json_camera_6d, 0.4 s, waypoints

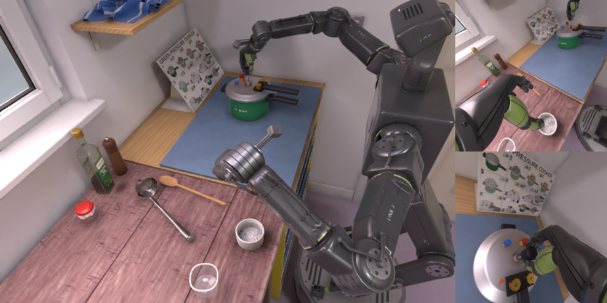R 89 -359 1359, 10 74 66, -45 -56 70, 23, tips 14 27 124, 24 66 126, 6 65 125, -10 43 56, -22 42 51. L 41 65 810, 33 54 77, 63 49 -61, 74, tips 15 -2 124, 23 -91 125, 6 -91 125, -10 -40 66, -21 -39 59. Base. Camera 877, -7 -74 -67
{"right": {"position": [0.089, -0.359, 1.359], "rotation": [-0.888, 0.366, -0.277, -0.448, -0.559, 0.697], "gripper": 0.023, "thumb": [0.014, 0.027, 0.124], "index": [0.024, 0.066, 0.126], "middle": [0.006, 0.065, 0.125], "ring": [-0.010, 0.043, 0.056], "little": [-0.022, 0.042, 0.051]}, "left": {"position": [0.041, 0.065, 0.810], "rotation": [0.706, -0.685, 0.179, 0.626, 0.487, -0.609], "gripper": 0.074, "thumb": [0.015, -0.002, 0.124], "index": [0.023, -0.091, 0.125], "middle": [0.006, -0.091, 0.125], "ring": [-0.010, -0.040, 0.066], "little": [-0.021, -0.039, 0.059]}, "base": [0.000, 0.000, 0.000]}

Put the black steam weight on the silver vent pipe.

{"right": {"position": [0.089, -0.354, 1.362], "rotation": [-0.890, 0.355, -0.288, -0.450, -0.572, 0.686], "gripper": 0.008, "thumb": [0.016, 0.042, 0.120], "index": [0.023, 0.056, 0.123], "middle": [0.006, 0.061, 0.123], "ring": [-0.010, 0.042, 0.056], "little": [-0.022, 0.042, 0.051]}, "left": {"position": [0.040, 0.066, 0.810], "rotation": [0.706, -0.685, 0.178, 0.626, 0.487, -0.609], "gripper": 0.075, "thumb": [0.015, -0.002, 0.124], "index": [0.023, -0.091, 0.126], "middle": [0.006, -0.091, 0.125], "ring": [-0.010, -0.040, 0.066], "little": [-0.021, -0.039, 0.059]}, "base": [0.000, 0.000, 0.000]}
